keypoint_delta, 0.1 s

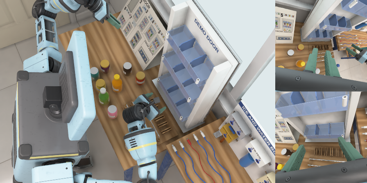R 138 1354 598, 53 64 55, 66 9 -74, 80. L -50 1185 909, 69 69 -22, 9 -37 -92, 18. Base. Camera 1712, 3 90 43, 100 -4 0

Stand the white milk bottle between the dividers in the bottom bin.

R477536467487495507497497517 L500500500500500500500500500 B500500500
